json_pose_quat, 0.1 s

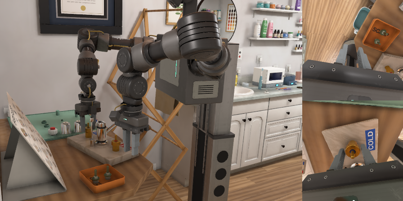R 476 -118 76, 0 0 -100, -89 -45 0, 45. L 409 359 161, 0 0 -100, 43 -90 0, 28. Base. Camera 663 1221 550, -34 -91 -24, -94 34 3
{"right": {"position": [0.476, -0.118, 0.076], "rotation": [0.002, 0.852, -0.524, 0.000], "gripper": 0.045}, "left": {"position": [0.409, 0.359, 0.161], "rotation": [0.000, -0.976, -0.219, 0.001], "gripper": 0.028}, "base": [0.000, 0.000, 0.000]}

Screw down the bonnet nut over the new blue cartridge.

{"right": {"rotation": [0.002, 0.952, -0.306, 0.000]}}
